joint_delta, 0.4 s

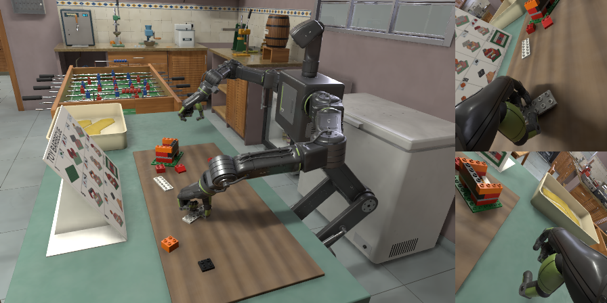R joints 95 52 -90 119 61 -75 65, 487 -173 88, 1 -1 -100, 99 10 0, 27, tips 16 18 106, 17 76 108, 6 43 74, -10 40 66, -21 39 60. L joints 84 68 -90 67 123 -62 -61, 527 439 12, 0 -1 -100, -65 76 -1, 7, tips 18 -30 107, 18 -62 108, 6 -43 70, -10 -40 63, -21 -40 56. Torso joints 347. Base. Camera 606 1222 581, -19 -89 -42, -98 19 4

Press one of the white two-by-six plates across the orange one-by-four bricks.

R499501502500500500499500t500499499m500500500r500500500l500500500 L557505501552458483592493t500496498i500504498m500500495r500499496l501499497 B500500500
